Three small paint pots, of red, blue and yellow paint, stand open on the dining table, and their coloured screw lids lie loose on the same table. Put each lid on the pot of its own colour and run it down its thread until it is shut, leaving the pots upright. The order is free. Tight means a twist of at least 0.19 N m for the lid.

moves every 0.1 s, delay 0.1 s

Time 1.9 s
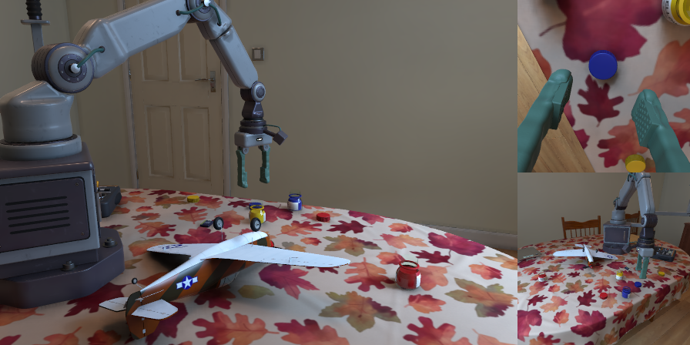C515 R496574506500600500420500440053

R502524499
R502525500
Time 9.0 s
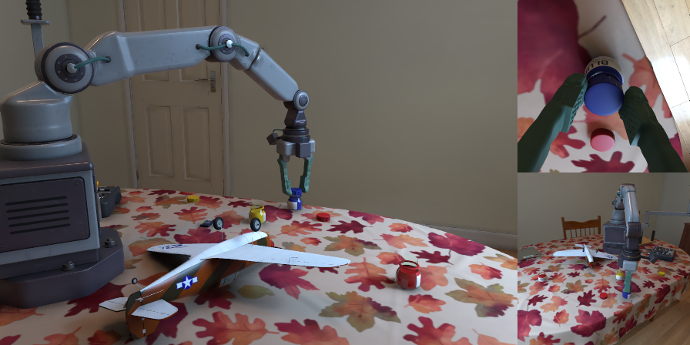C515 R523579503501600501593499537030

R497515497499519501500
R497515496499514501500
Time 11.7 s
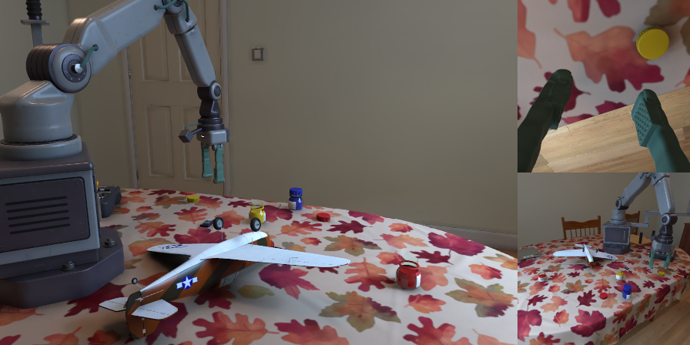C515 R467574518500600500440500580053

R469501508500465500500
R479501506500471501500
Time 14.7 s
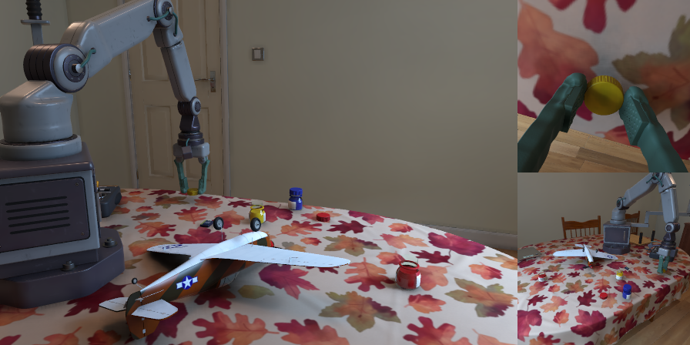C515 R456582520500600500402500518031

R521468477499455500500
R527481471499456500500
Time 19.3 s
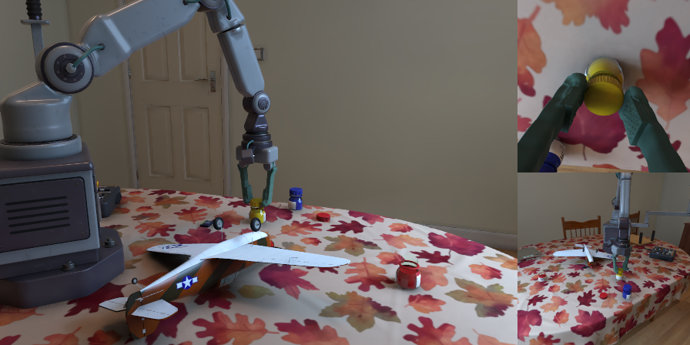C515 R499578481500600500419500558030

R499508500501556500500
R499509499500557500500
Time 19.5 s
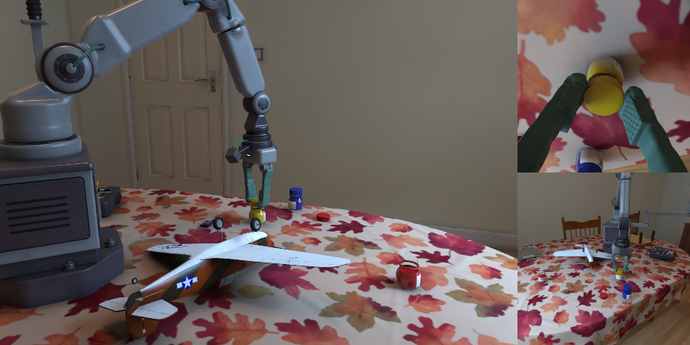C515 R499579481500600500449500586030

R499510499500557500500
R499510499500556500500
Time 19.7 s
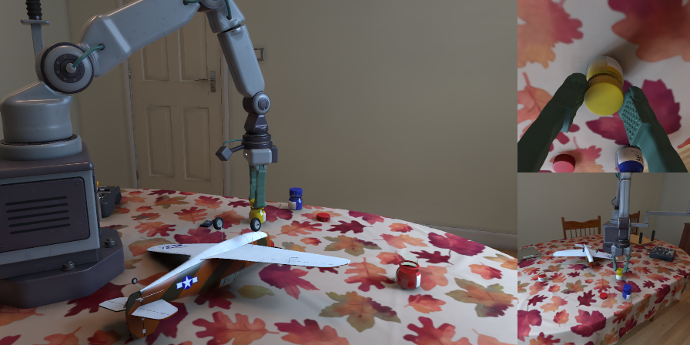C515 R499579481500600500489500599030

R499511499500556500500
R498511499500556500500
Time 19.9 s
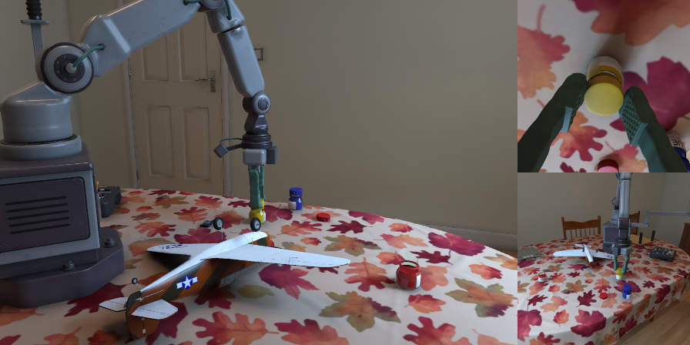C515 R499579481500600500530500595030

R498512499501549500500
R498512499501541500500
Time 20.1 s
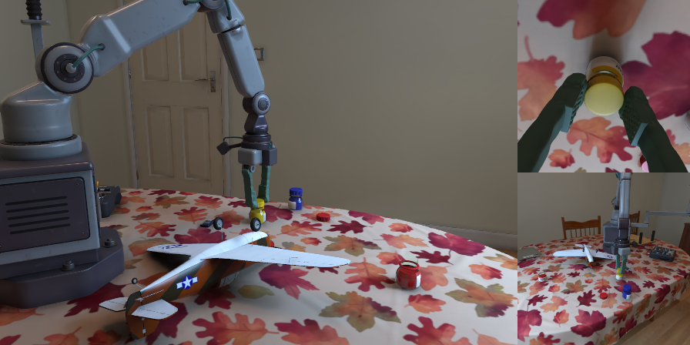C515 R499579481500600500566500575030

R498512499500537500500
R498512499500535501500
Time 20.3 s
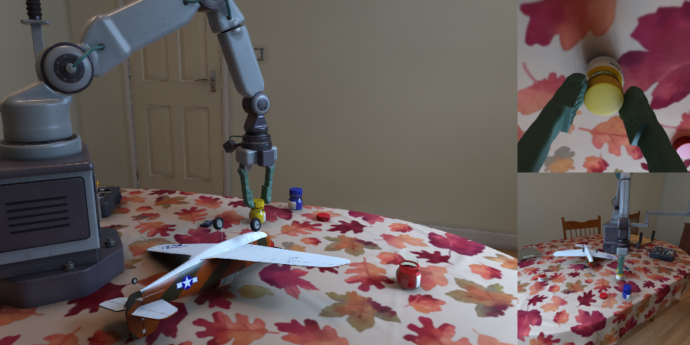C515 R499579481500600501586499552030

R498511499500528501500
R500500500500492500500
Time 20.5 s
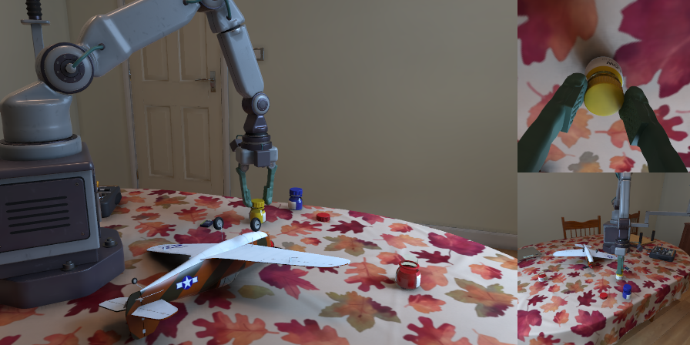C515 R499579481501600501596499529030

hold
hold
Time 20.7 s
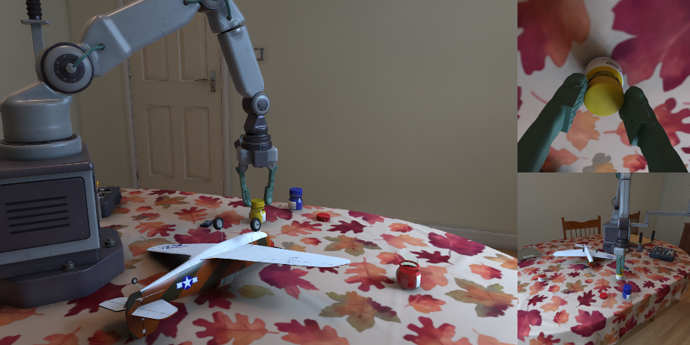C515 R499579481500600501596499529030

hold
hold
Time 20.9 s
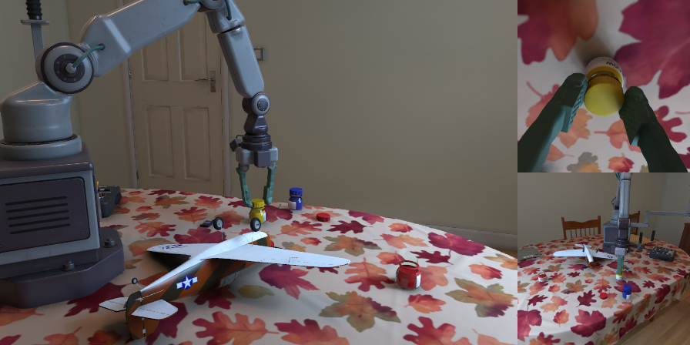C515 R499579481500600501594499535030

R500500500500500500522
hold
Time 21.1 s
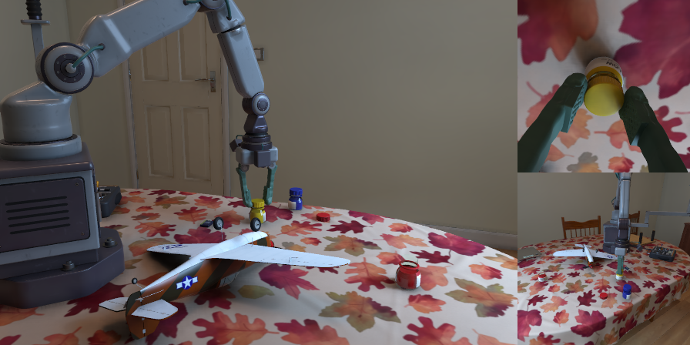C515 R499579481500600501594499535030

hold
hold
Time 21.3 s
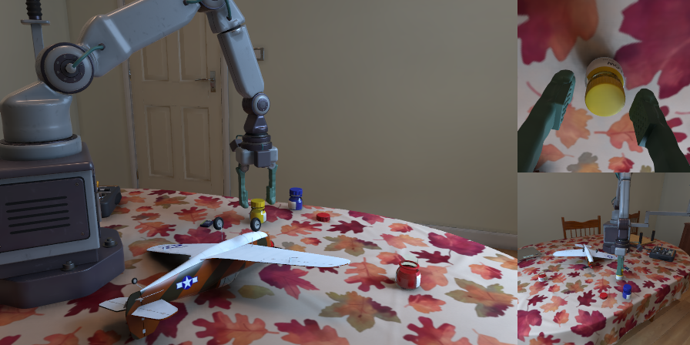C515 R499579481500600501594499535052

R500496500
R501487500500501500500
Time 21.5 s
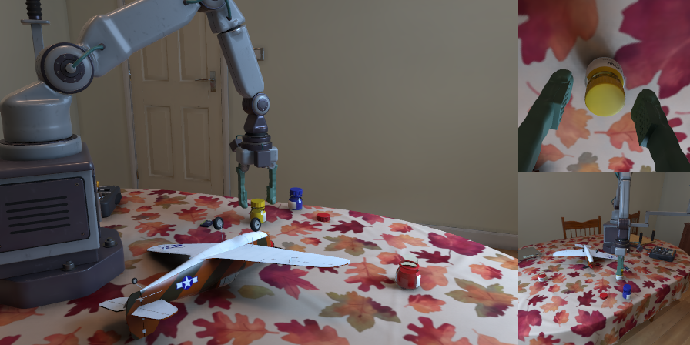C515 R499579481500600501594499535052

R509482501501503501500
R530487503503504501500
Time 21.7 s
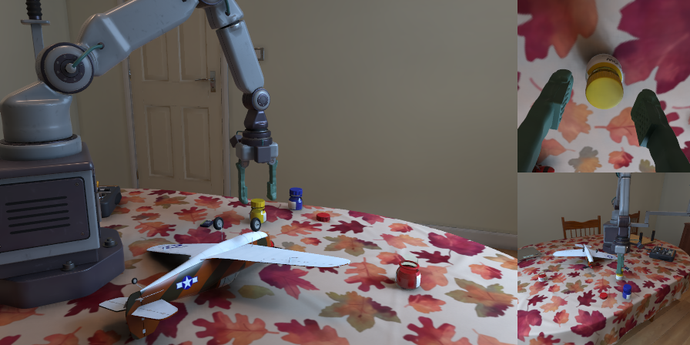C515 R499575481500600501594499534052

R548495505506505502500
R554500506507505502500
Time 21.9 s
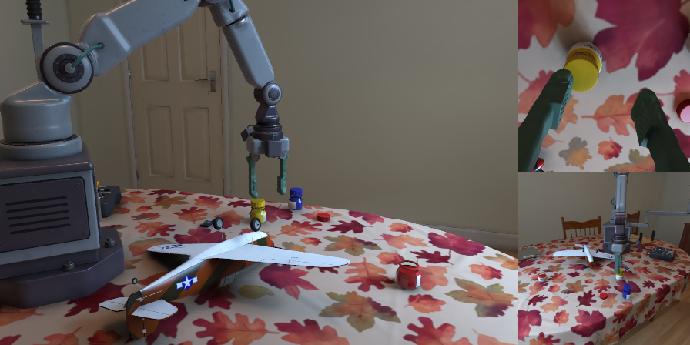C515 R508573482499600504595499531052

R552501506507505502500
R546501506506504501500
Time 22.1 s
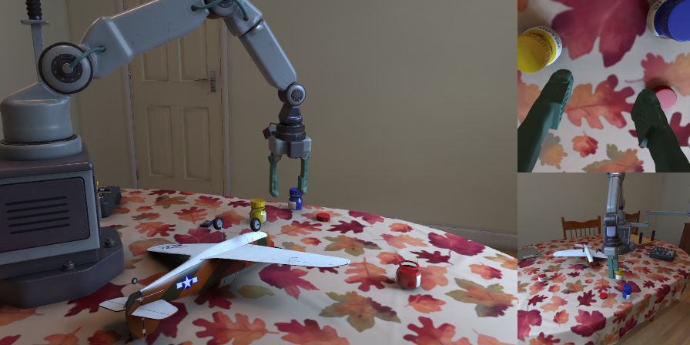C515 R519573483497600510596500527052

R540501505506504501500
R533502504504504500500
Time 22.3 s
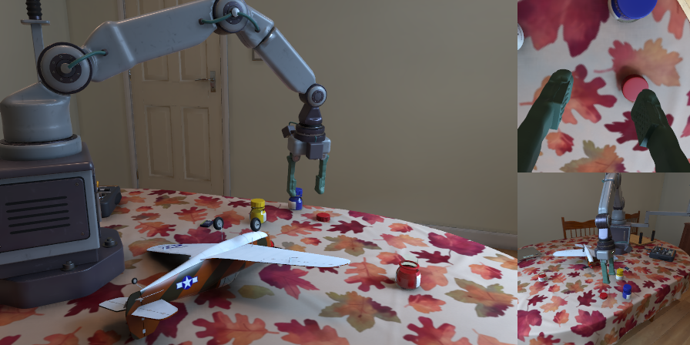C515 R529573485496599514597500524052

R525502503501503500500
R516501502500502500500
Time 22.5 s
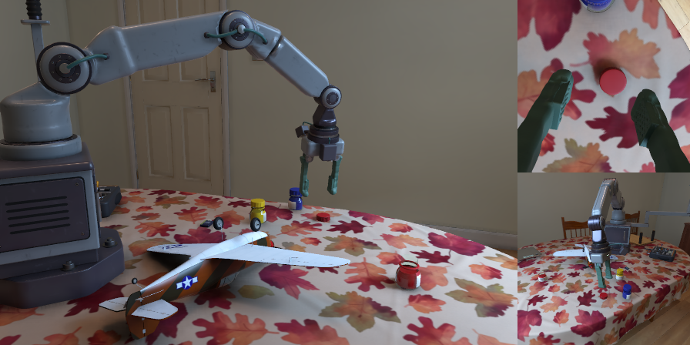C515 R535574485496599517598500522052

hold
hold
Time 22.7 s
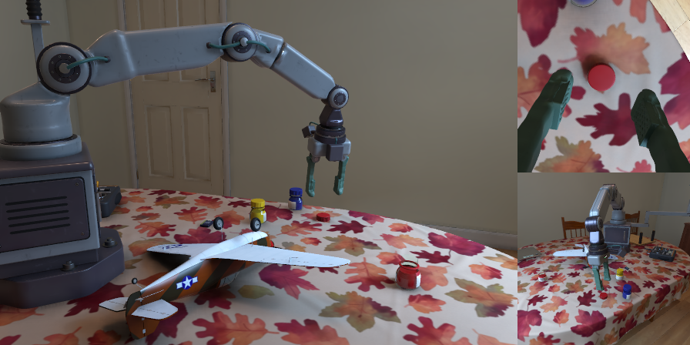C515 R538574486496599517598501521052

hold
R500509500
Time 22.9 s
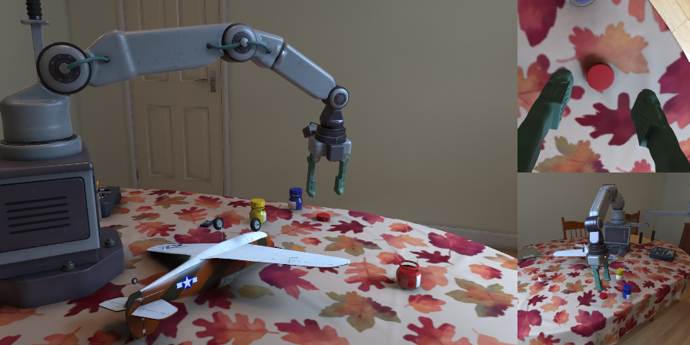C515 R538574486496599517598500520052

R499519500500500499500
R499525500
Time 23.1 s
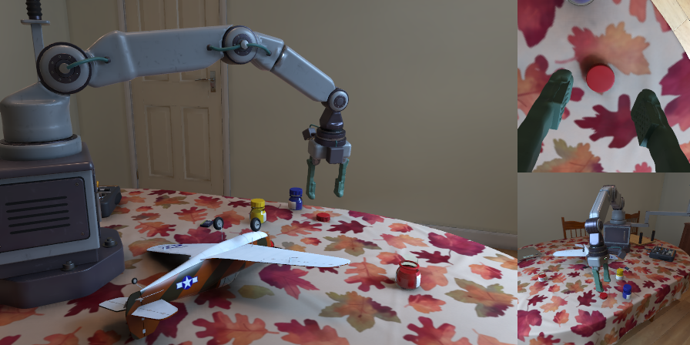C515 R538577485496599517598500521052

R499525500
R500521500
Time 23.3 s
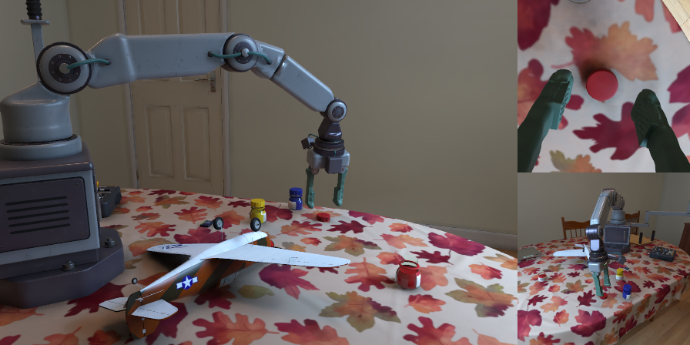C515 R538582485497599517598500520052

R501516500
R501510500
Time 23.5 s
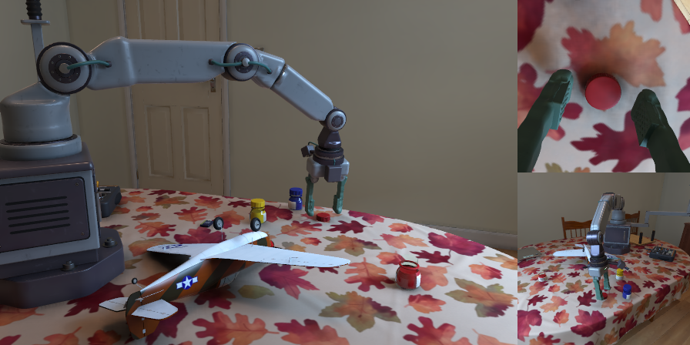C515 R537587485497599517598500520052

R500505499
R500502500
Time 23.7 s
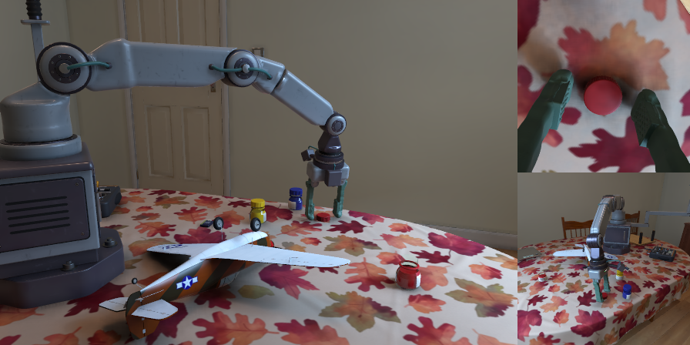C515 R538588485497599517598500520052

R500501500
hold
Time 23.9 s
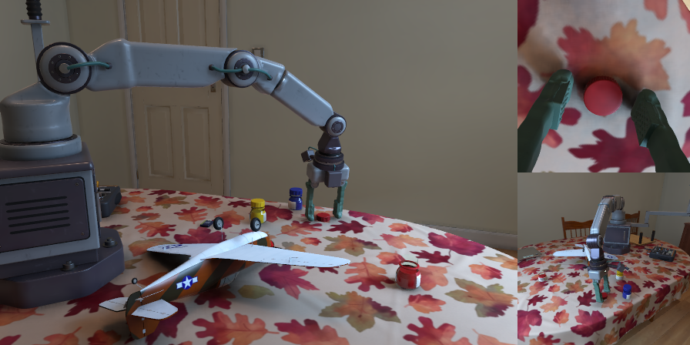C515 R538589485497599517598499520052

R500500500501500500460
R500500500501500500460
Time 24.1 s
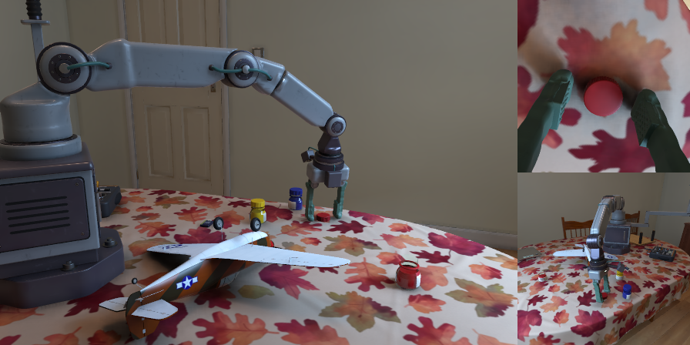C515 R538589485497599517598499520052

R500500500500500500460
R500500500500500500468
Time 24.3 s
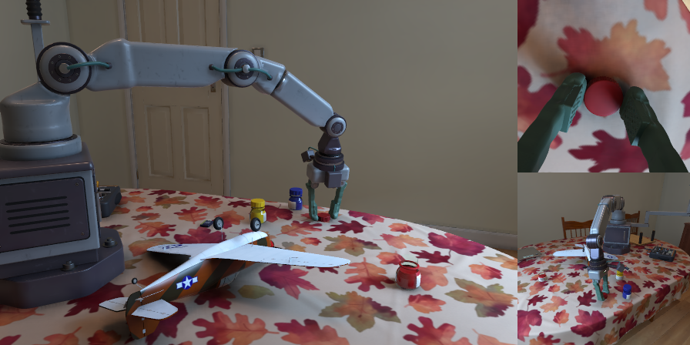C515 R538589485497598517598499520031

hold
hold
R500501500
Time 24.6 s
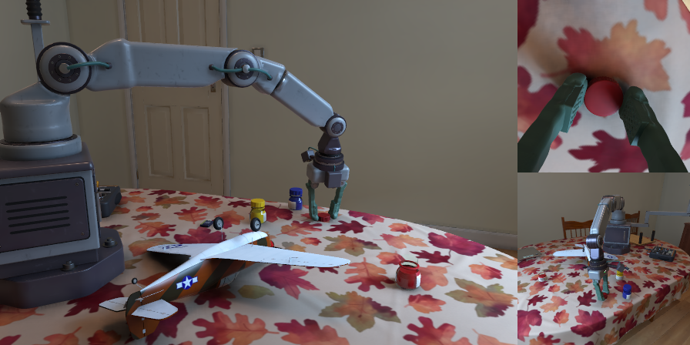C515 R538589485497598517598499520030

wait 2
R500491500500488498500
R500481499500475496500
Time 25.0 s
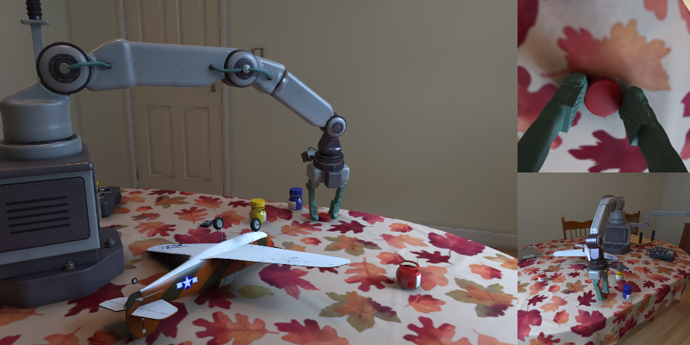C515 R538589485497598517597499522030

R501471496501463494500
R501466491501454492500
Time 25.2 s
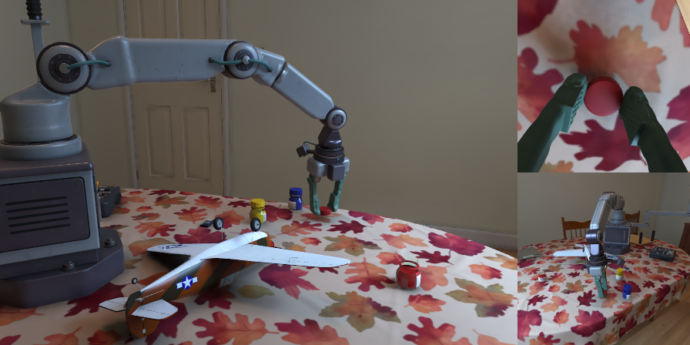C515 R538584485497598517590495544030

R504469482499450491500
R506477473498449491500
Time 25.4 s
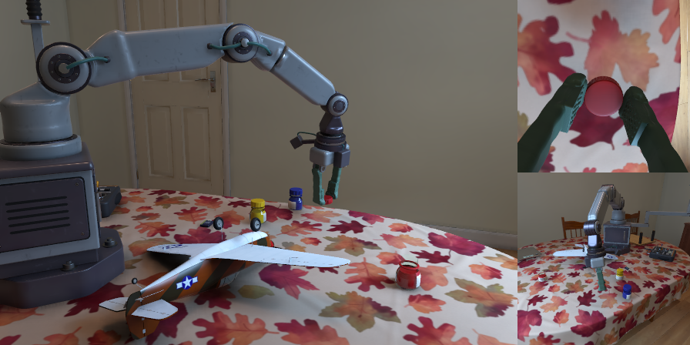C515 R538576483498599517567489573030

R508484467497449491500
R508490465497450491500
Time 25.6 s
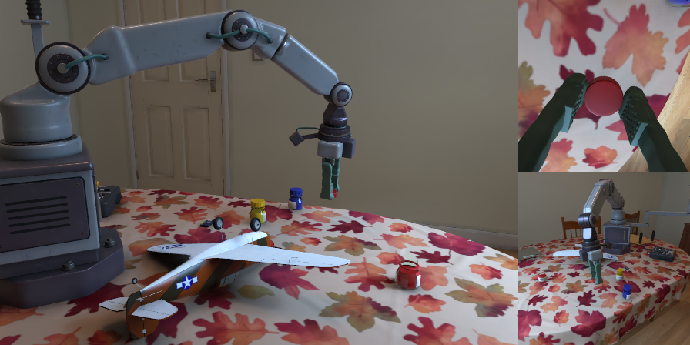C515 R540571476499599515534486593030

R509494463496450491500
R509496463495450492500
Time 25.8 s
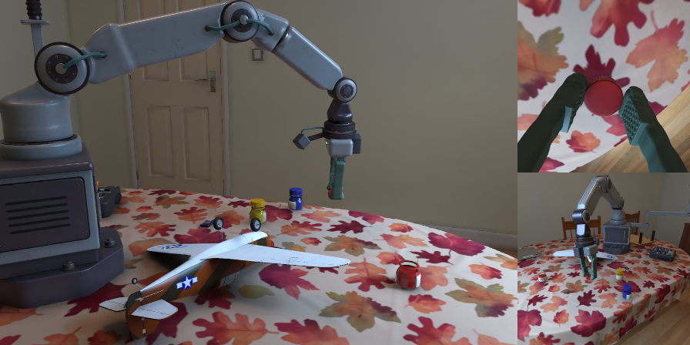C515 R542570468501599513497487599030

R509498463495450492500
R509498463494449493500
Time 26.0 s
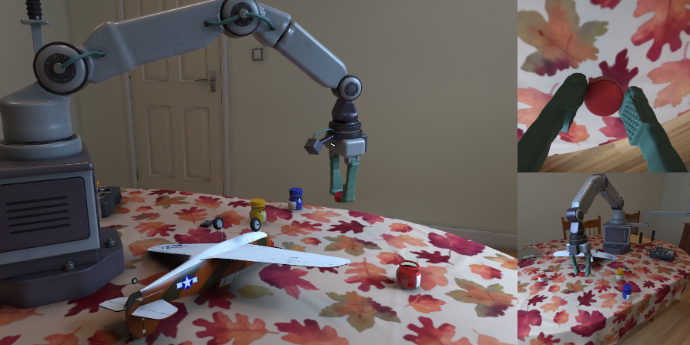C515 R544569460503599510460492591030

R509499462493449494500
R510500462493450494500
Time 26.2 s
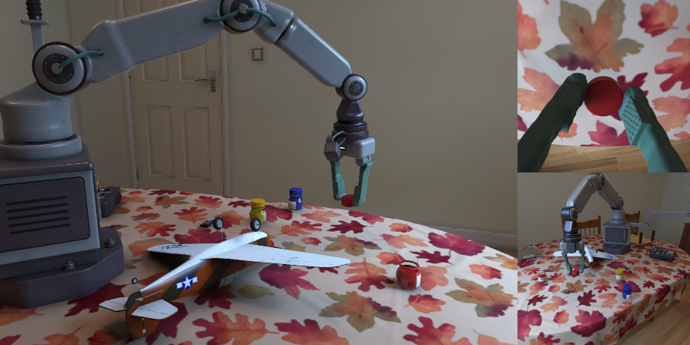C515 R546568452505600507428499570030

R510500463493450495500
R509499463492449496500
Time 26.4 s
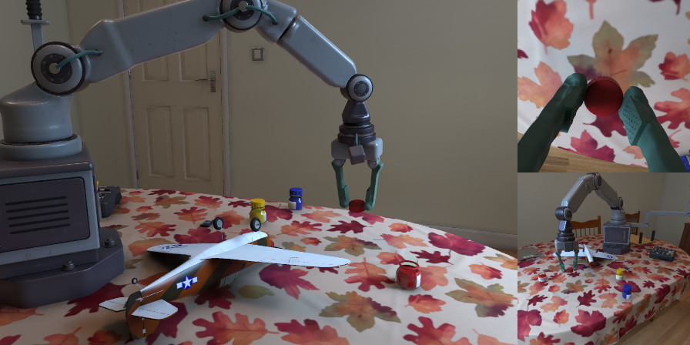C515 R548569443507600505408505539030

R509500463491450496500
R509500462491450497500
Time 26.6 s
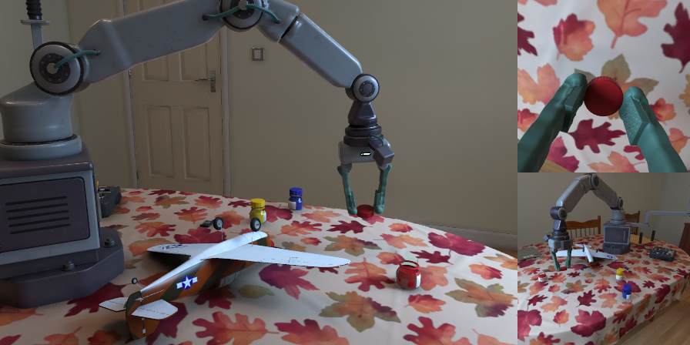C515 R550568435509600502400509501030

R509500463491450498500
R509500464490451498500
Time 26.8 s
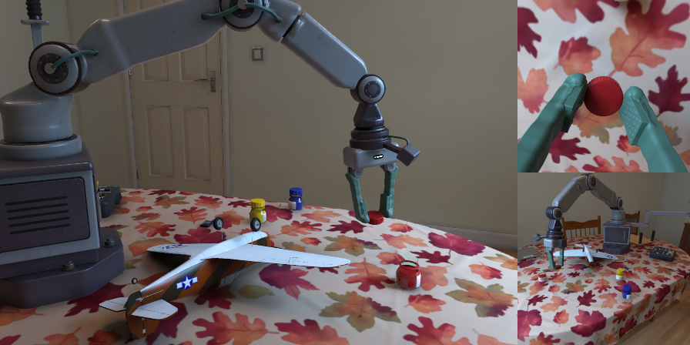C515 R552568427511599499407510464030

R509501465490454499500
R508500470491458500500
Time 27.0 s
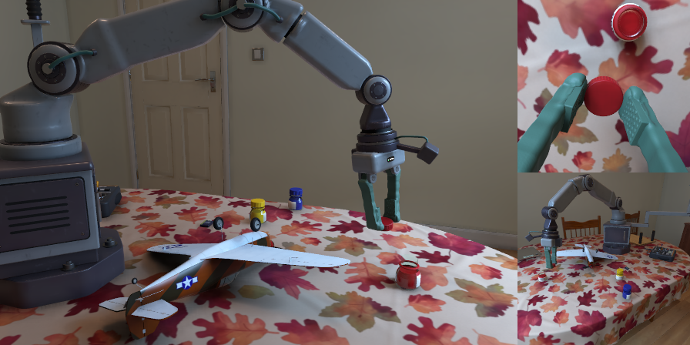C515 R554568419514599496426508433030

R505500478492463500500
R503501487494473500500
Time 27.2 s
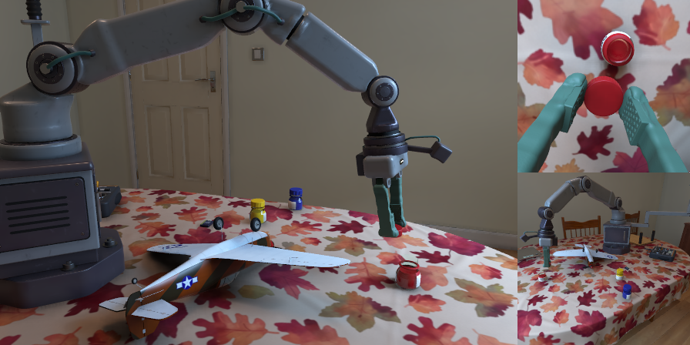C515 R555569413515599495450503414030

R502503495497488500500
R501503500499497500500
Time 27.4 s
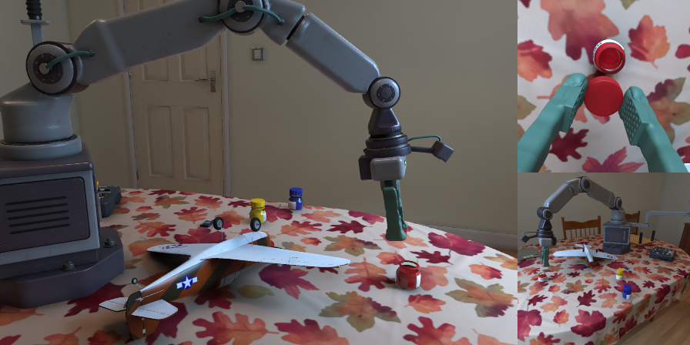C515 R556569411516599494465500406030

hold
hold
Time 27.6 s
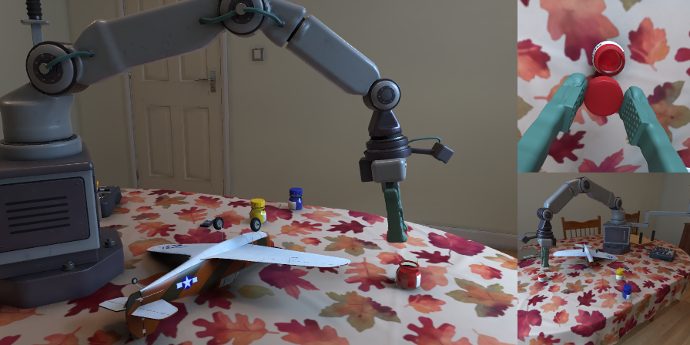C515 R556570411516598493466499406030

R499500500
hold
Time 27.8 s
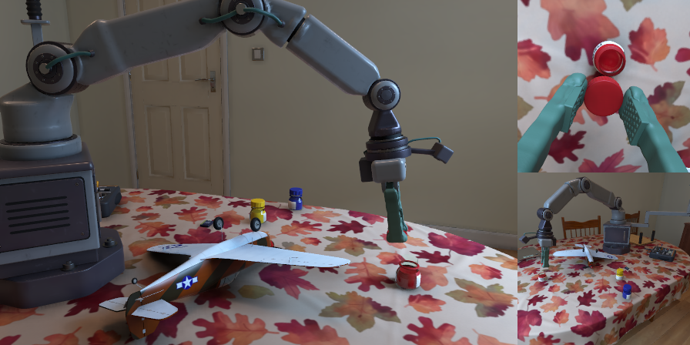C515 R556570411516598493466499406030

R500500500
R502501499
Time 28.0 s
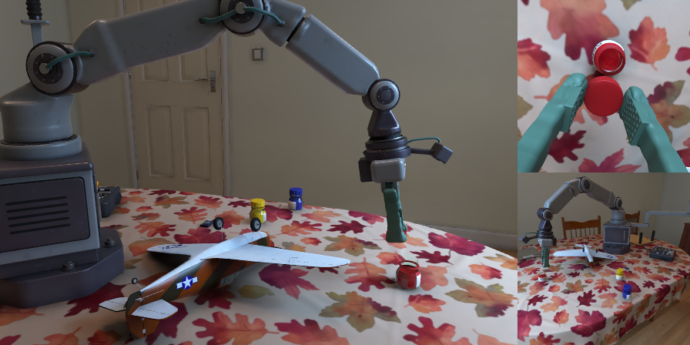C515 R556570411516598493466499406030

R506502496
R509504494
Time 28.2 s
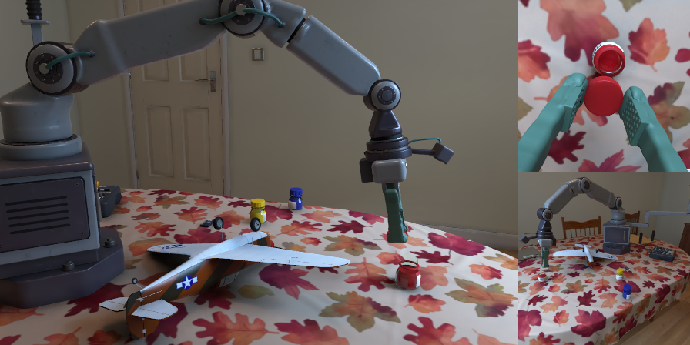C515 R557570410516598493466499406030

R510506494
R508509495500500499500
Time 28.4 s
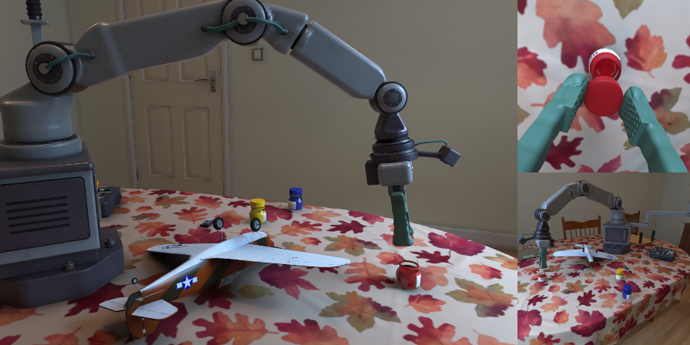C515 R559571409516599493466499406030

R505511496
R503510498
